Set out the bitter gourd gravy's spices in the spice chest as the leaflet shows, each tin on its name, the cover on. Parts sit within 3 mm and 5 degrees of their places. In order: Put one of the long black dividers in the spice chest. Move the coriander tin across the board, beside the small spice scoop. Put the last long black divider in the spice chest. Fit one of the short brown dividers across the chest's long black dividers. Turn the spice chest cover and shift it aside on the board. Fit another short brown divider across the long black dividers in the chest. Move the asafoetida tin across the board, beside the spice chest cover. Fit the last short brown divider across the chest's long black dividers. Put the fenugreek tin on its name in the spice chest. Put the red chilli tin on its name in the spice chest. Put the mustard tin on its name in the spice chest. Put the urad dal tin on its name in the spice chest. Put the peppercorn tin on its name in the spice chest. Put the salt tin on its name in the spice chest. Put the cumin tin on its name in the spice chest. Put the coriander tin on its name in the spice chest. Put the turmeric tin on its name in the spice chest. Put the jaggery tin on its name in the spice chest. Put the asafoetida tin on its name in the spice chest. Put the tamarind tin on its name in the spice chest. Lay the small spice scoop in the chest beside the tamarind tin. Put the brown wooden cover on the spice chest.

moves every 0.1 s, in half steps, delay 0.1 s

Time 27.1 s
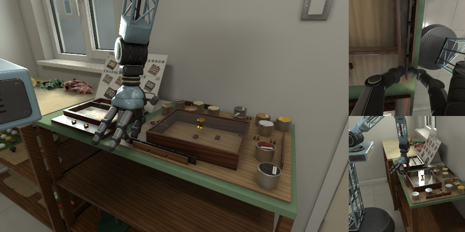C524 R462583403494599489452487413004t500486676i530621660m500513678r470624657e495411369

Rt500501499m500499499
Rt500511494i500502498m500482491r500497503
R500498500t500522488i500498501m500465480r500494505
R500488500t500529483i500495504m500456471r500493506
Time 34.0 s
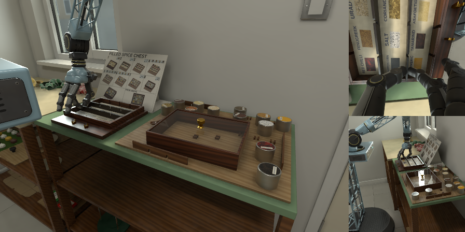C524 R390581474496599489452488413000t500489675i530595676m500510677r470594677e451431423

R500506500t500508497i500499500m500488495
Rt500499500i500501500m500500501
Ri500501500m500501500
Rt500499500
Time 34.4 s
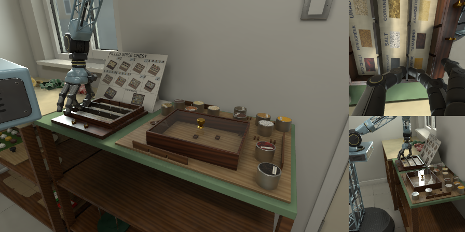C524 R390581474496599489452488413000t500488675i530595676m500511678r470594677e451432423

Rm500500499
Rt500497499m500502499
Rt500496499m500503499
hold
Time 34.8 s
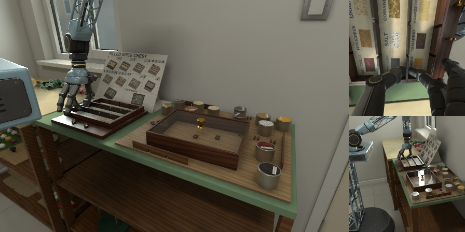C524 R390581474496599489452488413005t500486675i530596676m500514677r470594677e451432423

R500498500t500497500i500509495m500502500r500510495
R500488500t500498501i500517491m500501501r500519490
R504472498500502500500t500498501i500517490m500501501r500523486
R515446493500510500500i500516489
